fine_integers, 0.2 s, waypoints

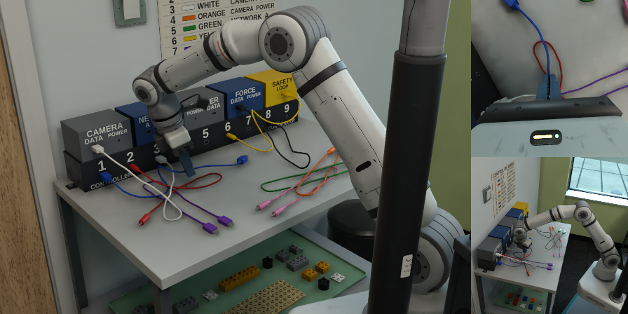R 547 284 39, 2 -30 -95, -100 -8 1, 3. Camera -541 491 574, 87 -26 -42, -29 -96 -2
54725,28439,3910,21407,-19726,3205,257

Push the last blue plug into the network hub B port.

54732,28442,3907,21407,-19725,3207,1757
